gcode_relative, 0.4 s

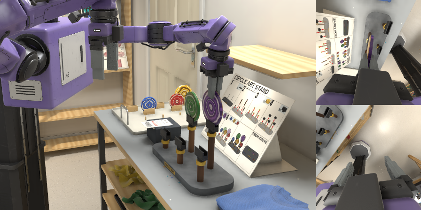R 336 -255 429, 0 0 -100, 0 -100 0, 94. L 586 58 295, -8 12 -99, -82 -58 -1, 9. Base. Camera 707 -1243 665, -22 93 -30, 97 23 0

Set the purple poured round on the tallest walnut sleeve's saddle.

T2 G91 G1 X0.0 Y0.0 Z0.0 A0.0 B0.0 C0.0 S0.0
